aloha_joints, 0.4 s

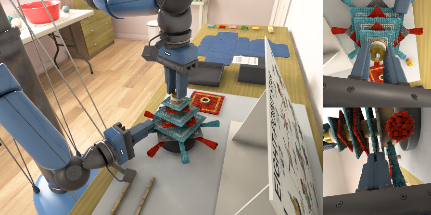R joints 14 8 39 100 -79 135, 469 -93 79, 49 87 0, 0 0 -100, 3. L joints -30 30 70 0 -100 90, 540 -52 180, 0 0 -100, -86 51 0, 25. Torso joints 816. Base. Camera 664 -502 473, -28 75 -59, 95 31 -6
[-0.529, 0.520, 1.230, -0.002, -1.748, 1.565, 0.27, 0.252, 0.132, 0.679, 1.751, -1.382, 2.362, 0.03, 0.816, 0.000, 0.000, 0.000]

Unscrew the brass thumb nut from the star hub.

[-0.529, 0.523, 1.224, -0.003, -1.748, 2.531, 0.00, 0.252, 0.133, 0.677, 1.752, -1.383, 2.360, 0.00, 0.816, 0.000, 0.000, 0.000]
